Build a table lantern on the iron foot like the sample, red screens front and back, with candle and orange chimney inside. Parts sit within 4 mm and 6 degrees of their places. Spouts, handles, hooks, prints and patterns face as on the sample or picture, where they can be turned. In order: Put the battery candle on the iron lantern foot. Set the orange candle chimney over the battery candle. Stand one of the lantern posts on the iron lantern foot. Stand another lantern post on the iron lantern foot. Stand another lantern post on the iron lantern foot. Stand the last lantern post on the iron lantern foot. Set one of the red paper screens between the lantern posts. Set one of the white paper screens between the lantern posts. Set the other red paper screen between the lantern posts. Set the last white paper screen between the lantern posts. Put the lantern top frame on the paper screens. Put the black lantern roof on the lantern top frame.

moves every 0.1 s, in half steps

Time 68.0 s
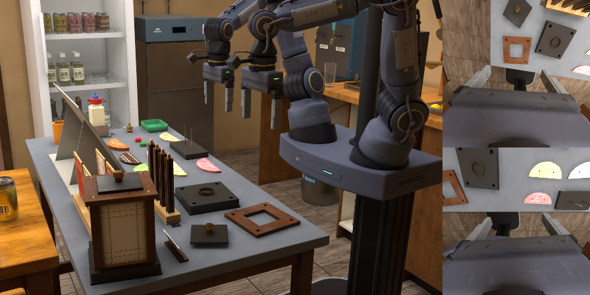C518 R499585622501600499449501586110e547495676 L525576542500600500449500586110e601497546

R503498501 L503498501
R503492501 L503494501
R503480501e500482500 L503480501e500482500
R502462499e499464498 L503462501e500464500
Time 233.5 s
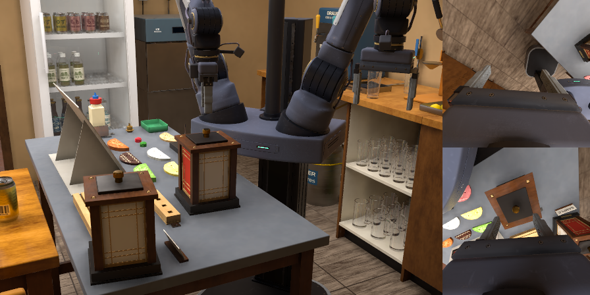C518 R491574577501600498511498401078e471481644 L595562531500600500413500549110e606481605

R499464503
R499488503
hold
hold
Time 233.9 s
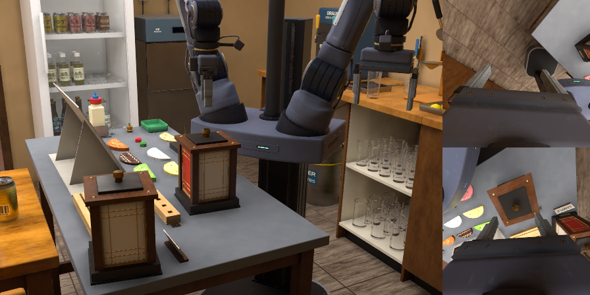C518 R491571577501600498511498401080e471480646 L595562531500600500413500549110e606481605

hold
hold
hold
R500500504
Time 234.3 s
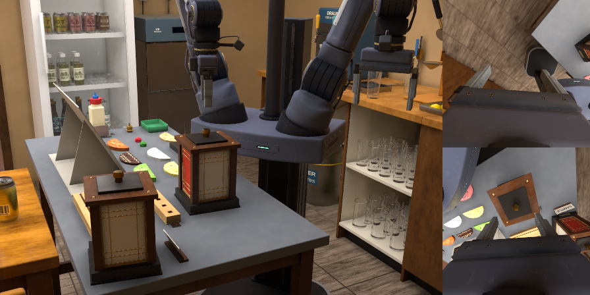C518 R491571577501600499511498401080e471480646 L595562531500600500413500549110e606481605

hold
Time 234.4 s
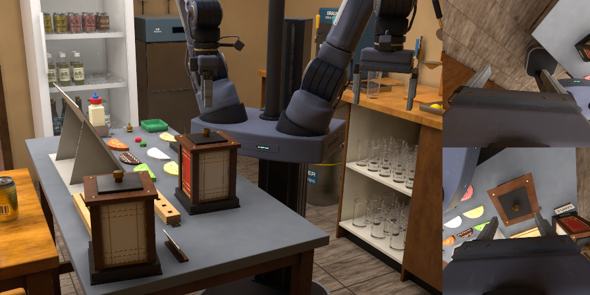C518 R491571577501600499511498401080e471480646 L595562531500600500413500549110e606481605

hold
hold
hold
hold
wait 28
done
